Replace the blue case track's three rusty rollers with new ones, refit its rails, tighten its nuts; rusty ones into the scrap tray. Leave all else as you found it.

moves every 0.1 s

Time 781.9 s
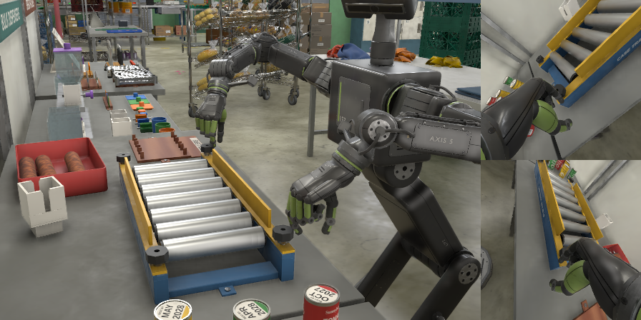C519 R485608608499600499469499405026t515515624i516568624m506544574r490540566l479539559e522550699 L533609465500600500599500513025t515485625i517433624m507457574r490460566l479461560e633571463

R507504473i501508501 L481503478i497485501
R492503480i500508501 L478504495i498484501
R481501494i499505500 L482501515i499488501
R477501508 L492498528i500497500
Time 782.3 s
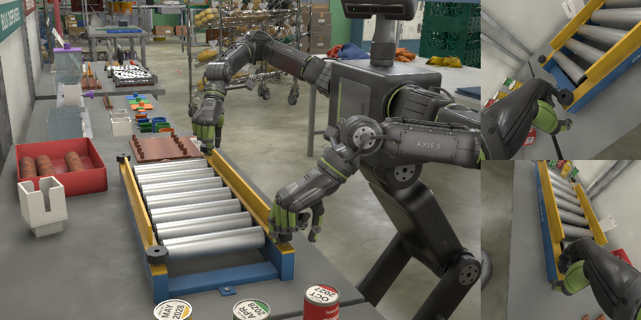C519 R481610600500600500471501404032t515515624i517580626m506544574r490540566l479539559e517548693 L526611463500600500599500514034t515485624i513415625m507457574r490460566l479461560e626569461

R478499519i498501500 L504496534i501503500
R484499524 L513497531i503509500
R496499525i499491500 L519498519i503515501
R509499519i500490499e511503513 L520498504i501514500
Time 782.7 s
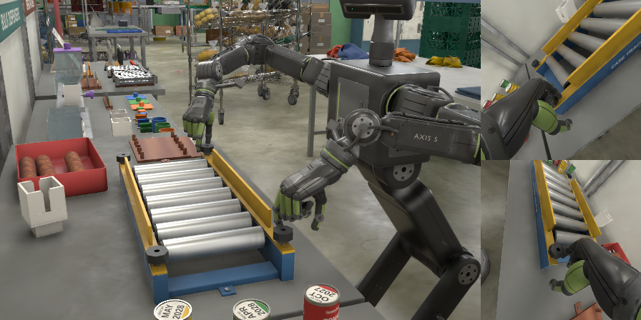C519 R475610608500600500470500405035t515515624i513584625m506544574r490540566l479539559e519552696 L529610473500600500599500514033t515485624i515418625m507457574r490460566l479461560e629569462

R520499508i501490499e509499509 L516499487
R527500496i502491500 L508500476i499500500
R531501483i502496500 L498500468i499496500
R524504475i501504501 L490502467i498490501
